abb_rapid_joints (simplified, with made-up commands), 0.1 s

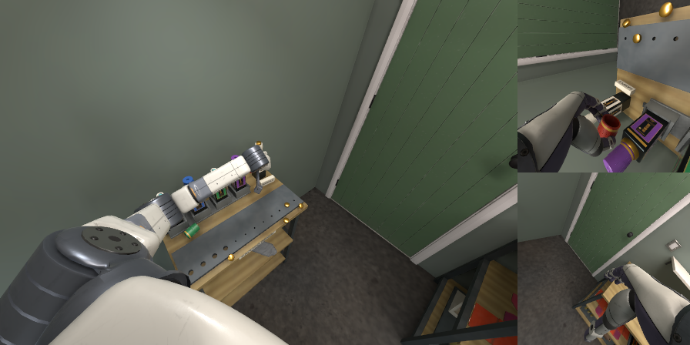R joints -1 142 -33 122 -32 7 163, 428 -456 392, 0 0 -100, 100 0 0, 96, tips 15 -12 123, 21 106 124, 4 106 125, -13 107 122, -28 104 102. L joints 29 39 -30 97 11 -75 -27, 618 385 216, 20 75 -63, -81 49 33, 33, tips 15 -20 125, 23 -70 125, 6 -65 125, -10 -43 56, -22 -42 51. Torso joints 849. Base. Head 32 44. Camera 120 43 765, 61 38 -69, 53 -85 0
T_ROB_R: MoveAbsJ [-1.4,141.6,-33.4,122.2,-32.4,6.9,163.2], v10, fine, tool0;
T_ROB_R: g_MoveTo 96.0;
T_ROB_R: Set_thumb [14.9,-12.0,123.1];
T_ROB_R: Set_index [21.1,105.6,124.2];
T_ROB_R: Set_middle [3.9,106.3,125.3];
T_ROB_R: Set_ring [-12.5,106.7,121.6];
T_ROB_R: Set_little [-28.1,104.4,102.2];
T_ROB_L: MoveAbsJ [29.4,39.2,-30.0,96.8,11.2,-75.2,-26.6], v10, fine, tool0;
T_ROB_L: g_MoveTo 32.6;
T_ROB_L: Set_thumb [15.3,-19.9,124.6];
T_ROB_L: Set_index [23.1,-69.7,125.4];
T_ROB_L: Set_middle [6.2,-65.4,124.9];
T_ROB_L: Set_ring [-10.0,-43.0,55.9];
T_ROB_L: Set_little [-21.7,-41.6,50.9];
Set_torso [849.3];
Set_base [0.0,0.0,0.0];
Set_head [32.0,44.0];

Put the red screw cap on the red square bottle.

T_ROB_R: MoveAbsJ [-1.5,141.7,-33.4,122.2,-32.4,6.8,163.3], v10, fine, tool0;
T_ROB_L: MoveAbsJ [26.7,43.4,-31.8,107.8,2.2,-84.9,-23.9], v500, fine, tool0;
T_ROB_L: g_MoveTo 18.0;
T_ROB_L: Set_thumb [17.7,-42.4,119.3];
T_ROB_L: Set_index [22.4,-58.4,122.6];
T_ROB_L: Set_middle [5.4,-55.4,121.1];
T_ROB_L: Set_ring [-9.9,-42.6,55.9];
T_ROB_L: Set_little [-21.0,-40.7,51.6];
Set_base [0.0,0.1,0.0];
